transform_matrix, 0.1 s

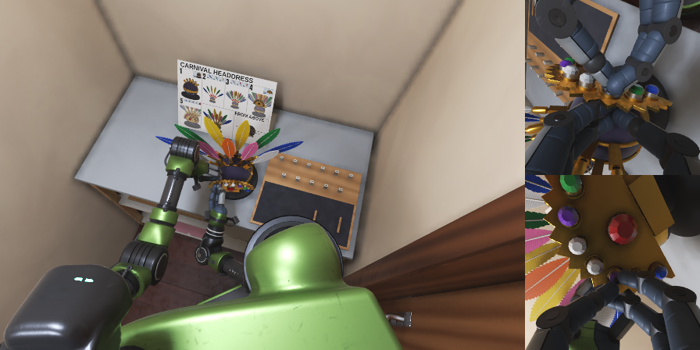R 499 -176 963, 94 -34 -10, 9 51 -86, 0, tips 0 -2 142, 12 14 147, -12 -1 143. L 540 -186 959, -17 -54 -82, 25 78 -57, 0, tips 0 9 142, 12 -4 147, -12 -4 147. Base. Camera 33 -152 2022, 39 -17 -91, -39 -92 0
right matrix: -0.342 0.090 0.936 0.499 -0.793 0.506 -0.338 -0.176 -0.504 -0.858 -0.101 0.963; gripper: 0.000; thumb: 0.000 -0.002 0.142; index: 0.012 0.014 0.147; middle: -0.012 -0.001 0.143
left matrix: -0.955 0.245 -0.167 0.540 0.297 0.785 -0.544 -0.186 -0.002 -0.569 -0.822 0.959; gripper: 0.000; thumb: 0.000 0.009 0.142; index: 0.012 -0.004 0.147; middle: -0.012 -0.004 0.147
base: 0.000 0.000 0.000

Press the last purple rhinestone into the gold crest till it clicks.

right matrix: -0.338 0.094 0.937 0.512 -0.793 0.507 -0.337 -0.181 -0.507 -0.857 -0.097 0.963; thumb: 0.000 0.026 0.122; index: 0.012 -0.019 0.130; middle: -0.012 -0.018 0.133
left matrix: -0.950 0.247 -0.192 0.527 0.313 0.784 -0.536 -0.183 0.018 -0.570 -0.822 0.955; thumb: 0.000 -0.006 0.134; index: 0.012 0.008 0.140; middle: -0.012 0.009 0.139
